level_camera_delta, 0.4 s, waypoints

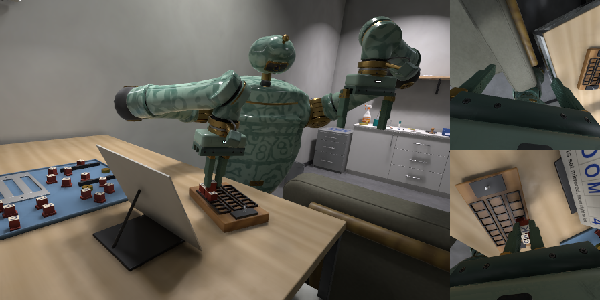R -15 217 557, -12 99 7, -87 -7 -48, 17. L 359 70 645, 0 100 0, -98 0 -19, 110. Base. Camera 301, 2 24 97, 100 -6 0

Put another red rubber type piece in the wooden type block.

R514506495500500499496 L500500500 B500500500
